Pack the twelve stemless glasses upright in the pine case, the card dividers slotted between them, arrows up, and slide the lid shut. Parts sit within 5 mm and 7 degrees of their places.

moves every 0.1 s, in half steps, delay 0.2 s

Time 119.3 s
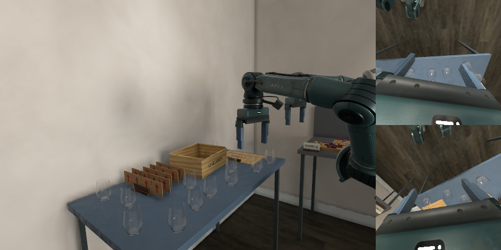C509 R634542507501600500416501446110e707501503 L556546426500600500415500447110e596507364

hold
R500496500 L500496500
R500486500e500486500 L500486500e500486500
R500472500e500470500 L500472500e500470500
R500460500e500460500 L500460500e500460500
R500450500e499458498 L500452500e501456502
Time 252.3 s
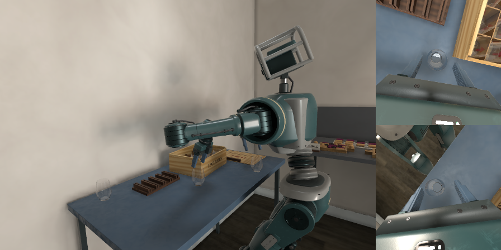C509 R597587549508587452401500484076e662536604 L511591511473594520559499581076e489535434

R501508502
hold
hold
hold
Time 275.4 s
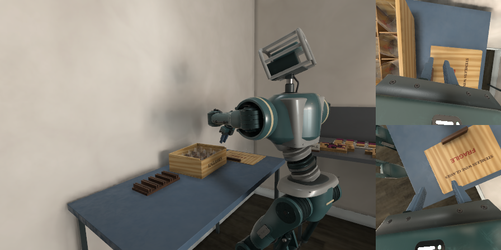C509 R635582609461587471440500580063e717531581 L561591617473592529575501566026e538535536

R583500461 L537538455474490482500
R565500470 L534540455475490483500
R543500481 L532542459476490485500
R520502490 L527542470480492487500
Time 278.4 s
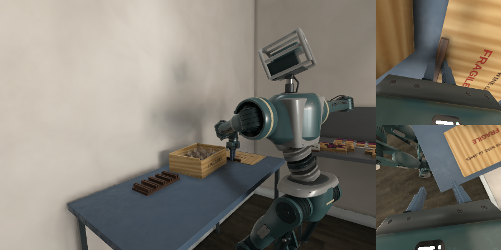C509 R660581598461587470440500580063e732524559 L575617600494600493566509575017e548550536

hold
hold
L499492498e501488504
L499472498
L499444498497498502500
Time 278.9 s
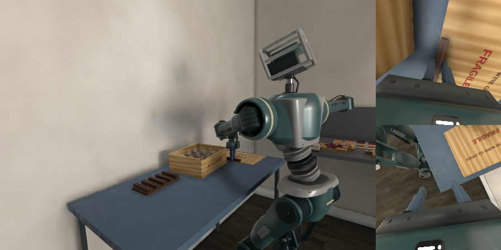C509 R660581598461587470440500580063e732524559 L575617600495600494566508575017e547550536

L499416496
L504398489500494500500
L503392480502488499500
L505400466502478499500e457458492
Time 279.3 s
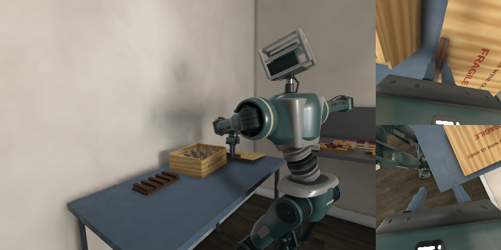C509 R660581598461587470440500580063e732524559 L575607599494599492565510575016e545545537

L508414454502470499500e453462487
L508430444502466499500
L509450441502464499500e453476480
L510470440502464499500e458480481
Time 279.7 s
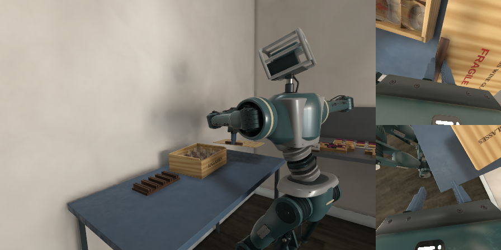C509 R660581598461587470440500580063e732524559 L576585593495600492553509584016e536536535

Re500506500 L510482440502462499500e459476478
L510492440502462499500e463476480
L509496441502462499500
L509498441502464499500
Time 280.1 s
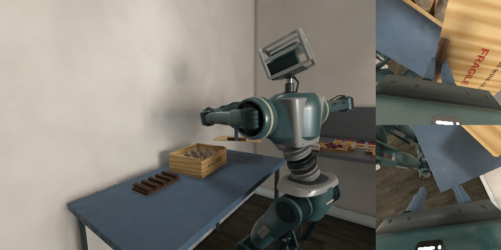C509 R660581598461587470440500580063e732524559 L578577580497600493528508596016e526531531

L509500441502464499500
L510500440503462500500
L510500440503462500500
L510500443503464500500
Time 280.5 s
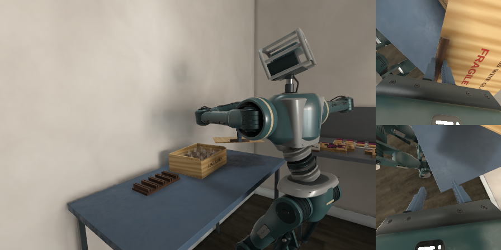C509 R660581598461587470440500580063e732524559 L580577567499600493500507600016e520530526

L510500443502464499500
L509498441502464499500
L509498441503464500500
L510500443501464502500
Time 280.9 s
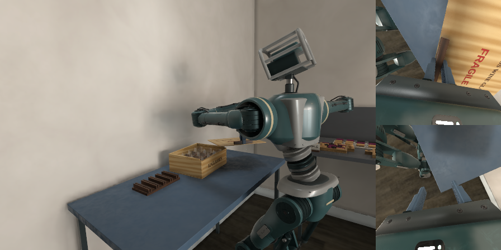C509 R660581598461587470440500580063e732524559 L582577554500600495472505596016e515532523

L510502443500462500500
L509504441502462499500
L507508442503464500500e490498490
L507514442503464500500
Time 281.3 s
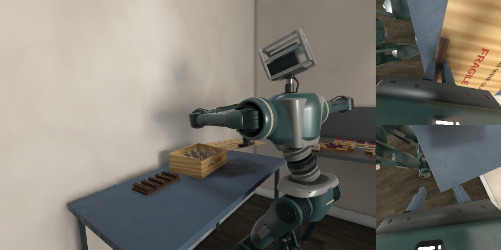C509 R660581598461587470440500580063e732524559 L584577541502600496447504584016e512532520

L508522444503464500500
L507532452501470502500
L503540468501480502500
L502538483500490500500
